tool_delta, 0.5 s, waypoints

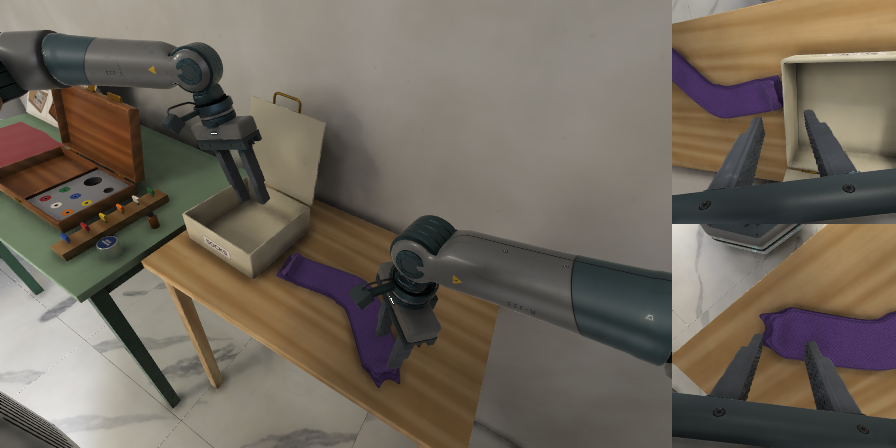R 139 547 283, 0 100 0, -24 0 97, 52. L -147 427 551, 29 95 -11, -84 31 45, 50. Base. Camera 1405, 5 67 74, 100 -8 0

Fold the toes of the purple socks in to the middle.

R498499564493500500500 L501505494504500501500 B500500500
